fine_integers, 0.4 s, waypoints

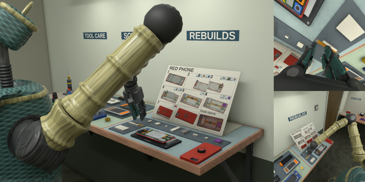R 635 1 60, 33 9 -94, -41 91 -5, 27. Camera -222 -1063 494, 61 76 -23, 77 -63 -4
63530,52,6002,-5930,27271,278,2749

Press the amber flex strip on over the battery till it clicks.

64747,3193,5519,-2082,27212,399,2750
